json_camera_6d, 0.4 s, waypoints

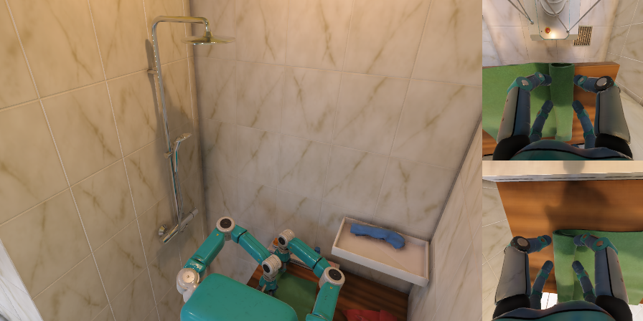R 208 568 1632, -9 84 54, 28 54 -79, 50, tips 0 -32 123, 31 0 123, 0 32 123, -31 0 123. L 122 654 1483, -8 85 53, -96 8 -27, 49, tips 0 31 123, 31 0 123, 0 -31 123, -31 0 123. Base. Camera 1357, 0 -87 -49
{"right": {"position": [0.208, 0.568, 1.632], "rotation": [0.955, -0.083, 0.285, 0.284, 0.539, -0.793], "gripper": 0.050, "thumb": [0.000, -0.032, 0.123], "index": [0.031, 0.000, 0.123], "middle": [0.000, 0.032, 0.123], "ring": [-0.031, 0.000, 0.123]}, "left": {"position": [0.122, 0.654, 1.483], "rotation": [0.271, 0.528, -0.805, -0.959, 0.081, -0.270], "gripper": 0.049, "thumb": [0.000, 0.031, 0.123], "index": [0.031, 0.000, 0.123], "middle": [0.000, -0.031, 0.123], "ring": [-0.031, 0.000, 0.123]}, "base": [0.000, 0.000, 0.000]}

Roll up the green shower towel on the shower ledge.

{"right": {"position": [0.191, 0.573, 1.645], "rotation": [0.950, -0.241, 0.199, 0.281, 0.381, -0.881], "gripper": 0.050, "thumb": [0.000, -0.030, 0.123], "index": [0.030, 0.000, 0.123], "middle": [0.000, 0.030, 0.123], "ring": [-0.030, 0.000, 0.123]}, "left": {"position": [0.104, 0.658, 1.495], "rotation": [0.268, 0.371, -0.889, -0.952, 0.244, -0.186], "gripper": 0.049, "thumb": [0.000, 0.031, 0.123], "index": [0.030, 0.000, 0.123], "middle": [0.000, -0.030, 0.123], "ring": [-0.030, 0.000, 0.123]}, "base": [0.000, 0.000, 0.000]}
